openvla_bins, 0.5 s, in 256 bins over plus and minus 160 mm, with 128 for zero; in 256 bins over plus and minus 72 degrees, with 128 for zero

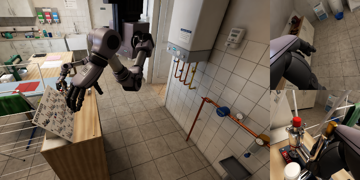R -712 -3 1277, 27 91 32, -63 42 -66, 20, tips 19 30 123, 22 62 124, 5 68 125, -12 43 56, -28 40 51. L -181 31 479, -3 83 56, 72 -38 59, 96, tips 15 12 123, 26 -105 124, 5 -106 125, -16 -106 122, -40 -102 103. Base. Camera 831, 3 -82 -57

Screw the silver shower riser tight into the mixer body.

128 128 128 128 129 128 0 126 120 137 128 130 130 128 134 133 128 128 128 128 128 128 128 128 128 128 128 128 255 128 128 128 128 128 128 128 128 128 128 128 128 128 128 128 128 128 128
